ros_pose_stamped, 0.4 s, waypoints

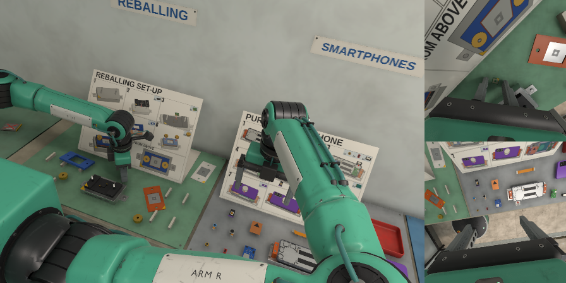R 417 -489 256, 0 0 -100, 0 -100 0, 110. L 529 -29 19, 0 1 -100, -81 -58 0, 32. Base. Camera -125 -486 793, 76 19 -61, 32 -94 11
right_pose: {position: {x: 0.4166, y: -0.4889, z: 0.2561}, orientation: {x: -1.000, y: 0.000, z: 0.001, w: 0.001}}
right_gripper: {position: 0.1100}
left_pose: {position: {x: 0.5287, y: -0.0289, z: 0.0194}, orientation: {x: -0.890, y: 0.456, z: 0.002, w: 0.002}}
left_gripper: {position: 0.0322}
base: {forward: 0.0000, left: 0.0000, turn_left: 0.000}

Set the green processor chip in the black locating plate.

right_pose: {position: {x: 0.4165, y: -0.4887, z: 0.2563}, orientation: {x: -1.000, y: 0.000, z: 0.000, w: 0.000}}
left_pose: {position: {x: 0.5288, y: -0.0288, z: 0.0118}, orientation: {x: -0.892, y: 0.451, z: 0.003, w: 0.002}}
